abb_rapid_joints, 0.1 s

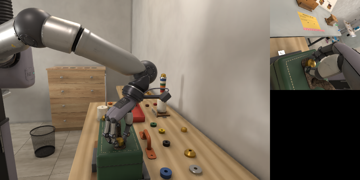R joints 111 40 37 63 112 100 -21, 484 -377 940, 0 0 -100, -87 -49 0, 16, tips 14 24 104, 20 53 105, 4 53 105, -8 34 49. Torso joints 793. Base. Camera 454 -783 1168, 17 96 -21, 99 -17 2
MoveAbsJ [110.9,40.2,36.6,62.5,111.8,99.8,-20.7], vmax, fine, tool0;
g_MoveTo 16.2;
Set_thumb [13.9,24.4,104.5];
Set_index [19.6,53.5,105.4];
Set_middle [4.3,52.9,104.9];
Set_ring [-8.1,34.0,48.8];
Set_torso [793.2];
Set_base [0.0,0.0,0.0];

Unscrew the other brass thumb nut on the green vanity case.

MoveAbsJ [121.2,46.2,32.0,85.0,92.2,88.2,-38.7], vmax, fine, tool0;
g_MoveTo 1.2;
Set_thumb [14.4,45.0,97.3];
Set_index [18.1,43.1,102.2];
Set_middle [4.5,44.2,101.3];
Set_ring [-8.1,35.0,47.0];
Set_base [0.1,0.1,0.0];
